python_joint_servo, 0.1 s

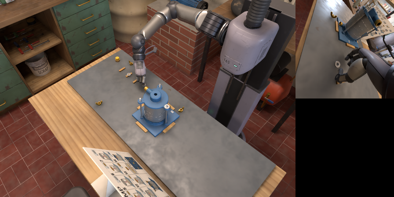R joints 125 106 46 115 -77 -57 -45, 378 -314 900, 0 0 -100, 64 76 0, 20, tips 14 17 90, 14 62 91, 5 37 62, -9 34 55. Torso joints 785. Base. Camera 883 305 1755, -41 -47 -78, -73 68 -3
arm.servo_j([2.190, 1.845, 0.797, 2.004, -1.345, -0.987, -0.794])
arm.gripper.move(0.020)
arm.move_thumb(0.014, 0.017, 0.090)
arm.move_index(0.014, 0.062, 0.091)
arm.move_middle(0.005, 0.037, 0.062)
arm.move_ring(-0.009, 0.034, 0.055)
torso.move(0.785)
base.move(0.000, 0.000, 0.000)

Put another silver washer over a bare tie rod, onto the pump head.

arm.servo_j([2.185, 1.826, 0.765, 1.996, -1.344, -0.947, -0.799])
arm.gripper.move(0.019)
arm.move_ring(-0.009, 0.034, 0.054)
